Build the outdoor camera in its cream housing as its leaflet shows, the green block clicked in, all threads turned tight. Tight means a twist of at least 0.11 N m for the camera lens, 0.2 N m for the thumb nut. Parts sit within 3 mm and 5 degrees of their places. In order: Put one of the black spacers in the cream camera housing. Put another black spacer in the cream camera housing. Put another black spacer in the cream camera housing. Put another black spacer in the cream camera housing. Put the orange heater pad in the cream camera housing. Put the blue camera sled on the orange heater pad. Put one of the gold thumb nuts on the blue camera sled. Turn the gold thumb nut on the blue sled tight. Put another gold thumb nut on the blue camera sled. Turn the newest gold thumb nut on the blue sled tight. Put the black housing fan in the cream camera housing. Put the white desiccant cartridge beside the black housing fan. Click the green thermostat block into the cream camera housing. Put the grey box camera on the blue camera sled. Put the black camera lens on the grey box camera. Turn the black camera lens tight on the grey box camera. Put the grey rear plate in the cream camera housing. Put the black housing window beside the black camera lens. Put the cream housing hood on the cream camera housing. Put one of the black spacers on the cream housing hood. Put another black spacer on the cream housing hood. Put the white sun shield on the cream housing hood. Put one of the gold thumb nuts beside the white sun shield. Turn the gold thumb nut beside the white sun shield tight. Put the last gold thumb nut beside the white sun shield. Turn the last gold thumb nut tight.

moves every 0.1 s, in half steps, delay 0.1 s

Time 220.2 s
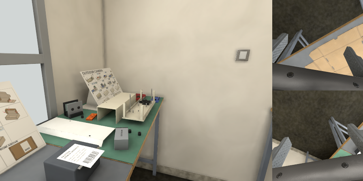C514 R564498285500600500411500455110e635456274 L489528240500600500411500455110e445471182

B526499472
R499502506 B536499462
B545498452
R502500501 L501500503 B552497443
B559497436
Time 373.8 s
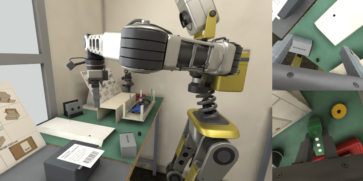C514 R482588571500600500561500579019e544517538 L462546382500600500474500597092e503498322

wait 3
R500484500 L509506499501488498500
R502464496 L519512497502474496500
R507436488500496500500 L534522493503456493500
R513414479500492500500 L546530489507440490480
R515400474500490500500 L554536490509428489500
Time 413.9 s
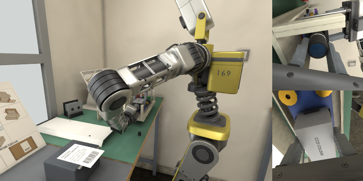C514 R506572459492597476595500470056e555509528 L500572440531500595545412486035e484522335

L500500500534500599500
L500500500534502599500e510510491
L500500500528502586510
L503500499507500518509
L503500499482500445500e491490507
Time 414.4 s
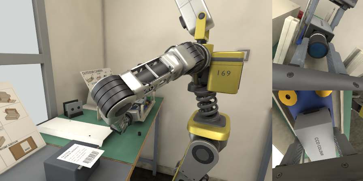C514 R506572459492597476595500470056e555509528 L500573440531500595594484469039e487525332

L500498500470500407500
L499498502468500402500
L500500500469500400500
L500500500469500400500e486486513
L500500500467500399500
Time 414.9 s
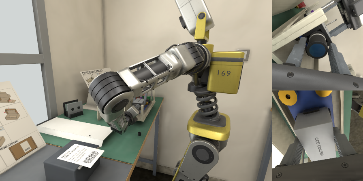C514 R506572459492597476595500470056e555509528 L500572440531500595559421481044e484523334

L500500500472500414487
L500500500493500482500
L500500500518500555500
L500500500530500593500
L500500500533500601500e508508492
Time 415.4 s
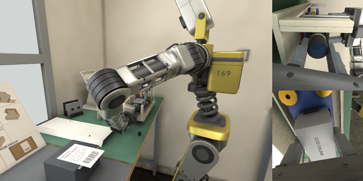C514 R506572459492597476595500470056e555509528 L500572440531500595528404491035e483522335

L500500500533500601500
L500500500532502598500
L500500500532502598500
L501500498532502594500
L501500498521502559500
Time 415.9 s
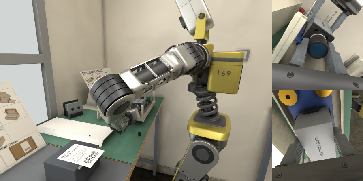C514 R506572459492597476595500470056e555509528 L500573440531501595591469471035e486525333

L501500498508500523500
hold
hold
L500500500488502458510e490490509
L500500500474500417508
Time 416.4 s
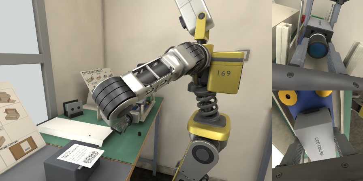C514 R506572459492597476595500470056e555509528 L500573440530500595595497470035e487526332

L502500501468500402500
L502500501469500400500
L500500500467500399500e486486512
L500500500467500399500
L500498500468500402500
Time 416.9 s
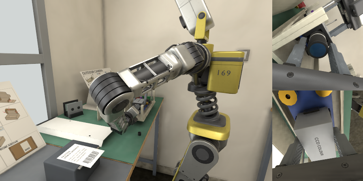C514 R506572459492597476595500470056e555509528 L500573440531500595565427479043e484523334

L500500500472500414488
L500500500494500482500e495498507
L500500500518500555500
L500500500529500595500
L500500500532500603500
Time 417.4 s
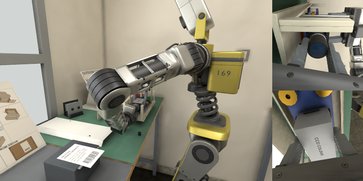C514 R506572459492597476595500470056e555509528 L500572440531500595528405491035e483522336

L500500500533500601500e509510493
L500500500533502601500
L500500500534502604500
L501498498530502589510
L503498499507500518508
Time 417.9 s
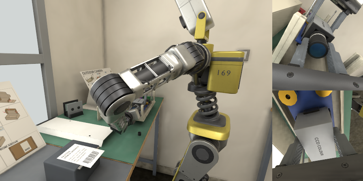C514 R506572459492597476595500470056e555509528 L500573440531501595591472471035e486525333

L500500500483500443500e490492509
L500500500471500405500
L499500502467500399500
L502500501467500399500
L500500500467500399500e486486512
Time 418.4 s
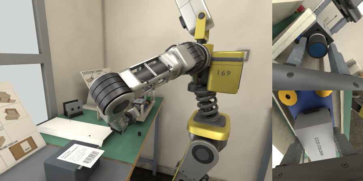C514 R506572459492597476595500470056e555509528 L500572440531500595573436476043e485524334

L500500500468500397500
L500500500470500411488
L500500500493500482500
L500500500518500555500e504504495
L500500500532500594500
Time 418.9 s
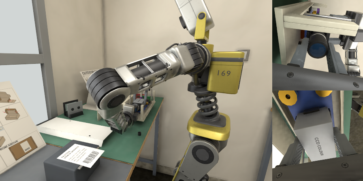C514 R506572459492597475595500470056e556509528 L500572440531500595509400497035e483521336

L500500500533500601500
L500500500533500601500
L500498500535500602500e510510491
L500498500534502604500
L500498500530502589510
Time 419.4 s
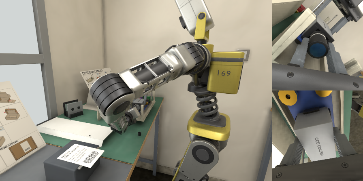C514 R506572459492597476595500470056e555509528 L500573440531501595579445475035e486524333

L501498498507502518508
L501500498483500443500e491490507
L500500500470500407500
L499500502467500399500
L500502500466500396500
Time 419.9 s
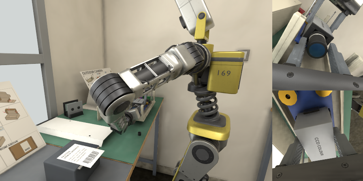C514 R506572459492597476595500470056e555509528 L500572440531500595583452473043e485524334

L500502500468500397500e486486512
L500500500467500399500
L500500500470500413488
L502500501493500482500
L500500500518500555500
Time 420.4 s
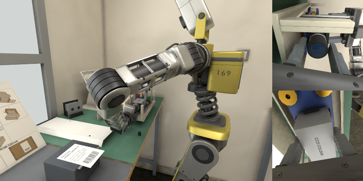C514 R506572459492597476595500470056e555509528 L500572440531500595512401496042e482521336

L500500500532500594500e509508489
L500500500535500602500
L500500500535500602500
L500500500533500601500
L500500500533502601500e508508492
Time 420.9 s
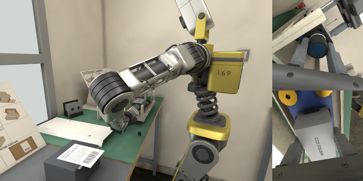C514 R506572459492597476595500470056e555509528 L500573440531500595568430478035e485524334

L500500500531502596500
L501500498520502561500
L503500499508500523500
hold
hold
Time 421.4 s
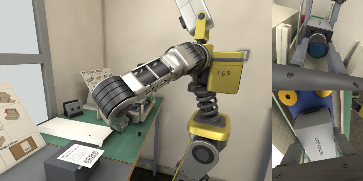C514 R506572459492597476595500470056e555510528 L500573440531501595595500469035e487526332

L500500500488502458510
L500500500474502417508e490490509
L500498500467500399500
L500500500467500399500e486486512
L500500500467500399500
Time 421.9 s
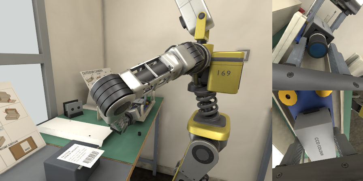C514 R506572459492597476595500470056e555509528 L500572440531500595583452473043e486524333

L500500500467500399500
L502500501468498397500e487490514
L500500500472498412487
L500500500493500482500
L500500500518502555500
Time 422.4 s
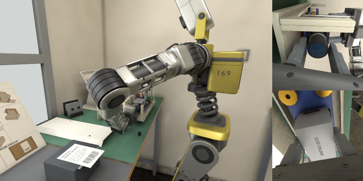C514 R506572459492597476595500470056e555509528 L500573440531500595518402494043e482521336

L500500500529500595500
L500500500532500603500e511510489
L500500500533500601500
L500500500533502601500
L501500498533502601500e509510493
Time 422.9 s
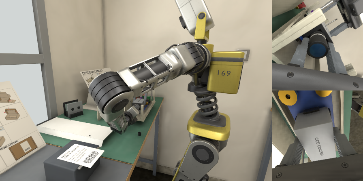C514 R506572459492597476595500470056e555509528 L500573440531500595574437476035e485524334

L501500498530502589510
L503500499507500520508
L501500498482500445500
L500498500471500405500e486488512
L499500502470500398500
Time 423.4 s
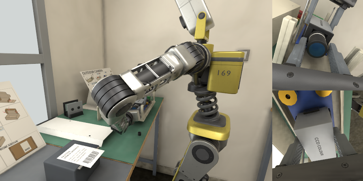C514 R506572459492597476595500470056e555509528 L500573440531501595591470471043e486525332

L499500502468500397500
L500500500467500399500
L500498500467500399500e486484513
L502500501472500412488
L500500500493500480500
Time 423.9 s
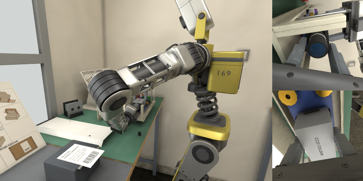C514 R506572459492597476595500470056e555509528 L500572440531500595527404491043e483522336

L501500498518500555500
L501500498529500595500
L501500498532500603500e510510491
L501500498532500603500
L501500498532502603500
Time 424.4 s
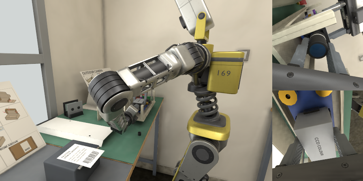C514 R506572459492597476596500470056e555509528 L500572440531500595561423481035e484523334

L501500498533502601500
L501500498530502589510
L501500498507500520508e499500502
L500500500482500445500
L499498502471500405500
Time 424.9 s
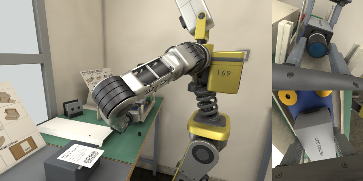C514 R506572459492597476595500470056e555509528 L500573439531501595594486470043e487525332

L500500500468500397500
L500500500467500399500e486486512
L500500500467500399500
L499500502467500399500
L500500500470500411488
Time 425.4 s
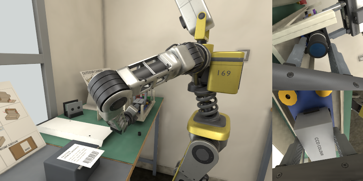C514 R506572459492597476595500470056e555509528 L500572440531500595544412486043e484522335

L500500500493500480500e497496503
L500500500518500555500
L500500500532500594500
L500500500535500602500e510512491
L500500500535500602500
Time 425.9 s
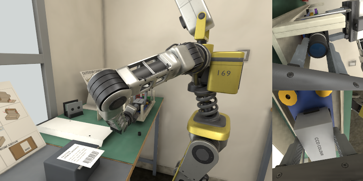C514 R506572459492597476595500470056e555509528 L500572440531501595545412486035e484523335

L500500500533500601500
L500500500533502601500
L500500500531502596500e507508494
L503500499520500561500
L503500499508500523500
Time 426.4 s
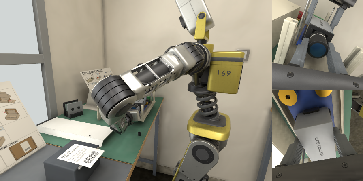C514 R506572459492597476595500470056e555509528 L500573440531501595595489469035e487525332

hold
hold
L500500500488502458510
L500500500474502417508
L500500500469500400500e486486512
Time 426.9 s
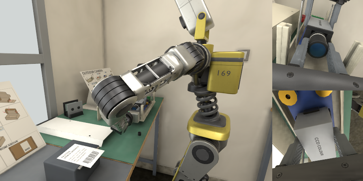C514 R506572459492597476595500470056e555509528 L500573440531500595595488470036e487525332

L500500500467500399500
L500500500467500399500
L502500501467500399500
L500498500467500399500e487484510
L500500500470500411488
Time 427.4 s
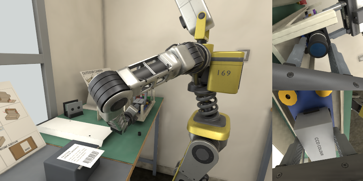C514 R506572459492597476595500470056e555509528 L500573440531500595544411486043e484523335

L500500500493500480500
L502500501518500555500
L500500500531500596500
L500500500533500601500e508508492
L500500500533502601500
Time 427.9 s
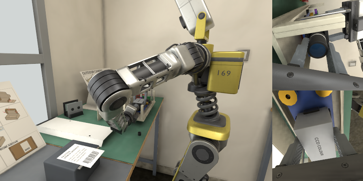C514 R506572459492597476595500470056e555509528 L500572440531501595546412486035e484523335

L500500500533502601500
L503500499535502602500
L503500499530502589510
L503500499507500520508
L500500500482500445500e490490509
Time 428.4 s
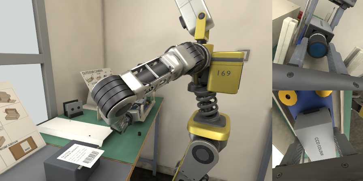C514 R506572459492597476595500470056e555509528 L500573440531501595594487469045e487525332

L498500499471500405500
L497500501468500397500
L500500500468500397500
L500500500467500399500e486486512
L500500500467500399500
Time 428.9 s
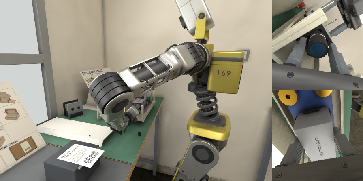C514 R506572459492597476595500470056e555509528 L500572440531500595559422481043e484523334

L500498500472500412488
L502500501493500480500
L500500500518500555500e504504495
L500500500531500596500
L500500500532500603500
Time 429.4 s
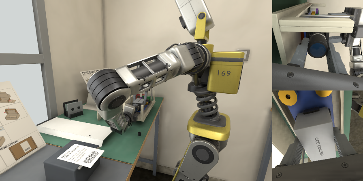C514 R506572459492597476595500470056e555509528 L500572440531500595528404491035e483522336

L500500500533500601500
L500500500533500601500e509510493
L500500500533502601500
L500500500530502589510
L503500499507500518508
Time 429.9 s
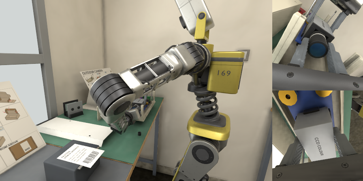C514 R506572459492597476595500470056e555509528 L500573440531501595591471471035e486525333

L503500499482500445500
L500498500470500407500e486486512
L499498502467500399500
L500500500468500397500
L500502500468500397500
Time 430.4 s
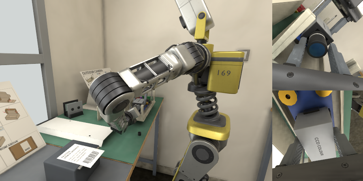C514 R506572459492597476595500470056e555509528 L500572440531501595573436477043e485523334

L500500500467500399500e486486513
L500500500472500412488
L500500500493500480500
L500500500518500555500
L500500500529500595500
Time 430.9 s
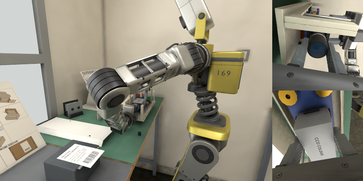C514 R506572459492597476595500470056e555509528 L500572440531500595513401495035e483521336

L500500500532500603500e508506491
L500500500532500603500
L500500500533500601500
L501500498535500602500
L501500498531502596500
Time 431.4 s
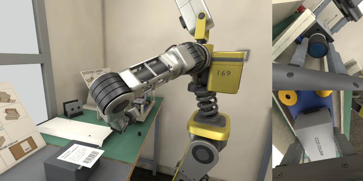C514 R506572459492597476595500470056e555509528 L500573440531501595584453473035e485524333

L501500498520502561500
hold
hold
hold
L501500498492500473510e491490507
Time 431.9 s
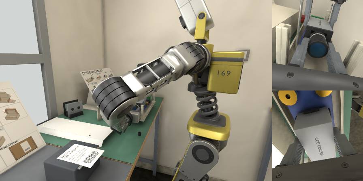C514 R506572459492597476595500470056e555509528 L500573440531500595595499469035e487526332

L501500498482500445508
L500500500479502432500
L502498501482502440488
L500500500497500488500
L500500500511500540500
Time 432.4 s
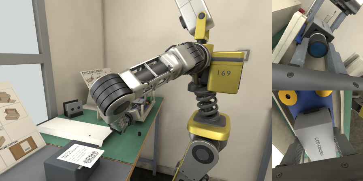C514 R506572459492597475596500470056e555509528 L500573440531500595586457472035e485524333

L500500500520500565500
L500500500522500566500
L500500500514500543500
hold
hold
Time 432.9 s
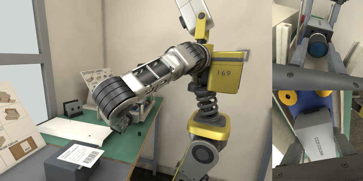C514 R506572459492597476596500470056e556509528 L500573440531500595595500469035e487526332

hold
R500500500498500499510 L502500501501500503510
R500500500498500499508 L502500501501500503509
L500500500500500500500
hold
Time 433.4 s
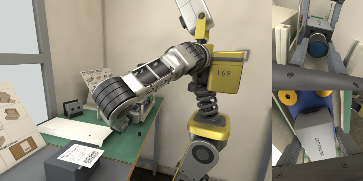C514 R506572459492596475596500470064e556510528 L500573440531500595595501469035e487526332

hold
hold
hold
hold
R500492500 L499500493
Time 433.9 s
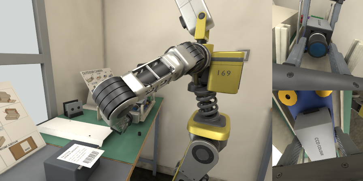C514 R506572459493596475595500470064e556510528 L500573440531500595595501469044e487526332

R500478500 L494500478
R499462502 L487498460
R498452504502500501500 L480498444e510472476
R495442517510500498500 L482488445
R488436538518500493500 L488466462
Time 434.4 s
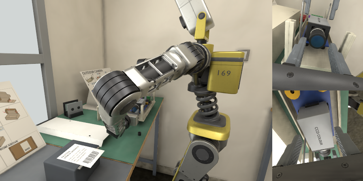C514 R505563460492597476595500470064e556506529 L497572430531501595595501469044e489522328

R482434551525500491500 L486456477492502503500
R481436555527500492500 L476460481475506509500
R485448546523500492500 L463468475459508515500
R491466531516500494500 L452474471450508520500
R494480519510500496500 L447476466445510522500
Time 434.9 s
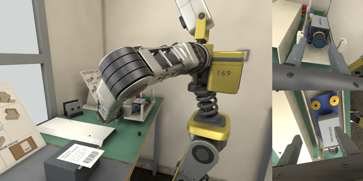C514 R501548472499600496595500470064e553493526 L490563423534523591594502465044e495510319

R496490509 L442478462440510522500
L439478459435508525500
L433478454434508528500
L430474450432510532500
L426470449431510534500
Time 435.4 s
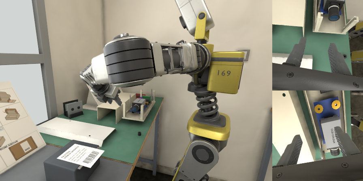C514 R501546474501600499595499470064e552491524 L474556412529575560590501456044e497504317

Re500502500 L426468449433510535500e449486548
L430468450438510534500e453480549
L436470455444508530500
L453476467457506523500
L470486479472506514500
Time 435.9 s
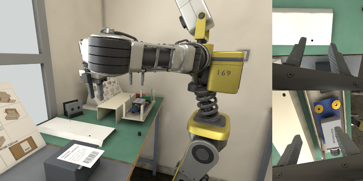C514 R501546474500600499595499470064e552491524 L455547400504599510586501449044e485501328

L487494490484504506500
hold
hold
hold
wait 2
L502502501
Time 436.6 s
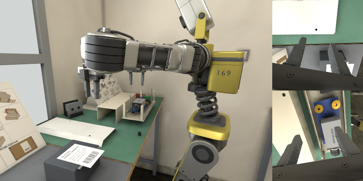C514 R501546474501600499595499470064e552491524 L453545398500600500585500447044e482499332

hold
hold
hold
B500500497
B502500488
L500500500 B504500474
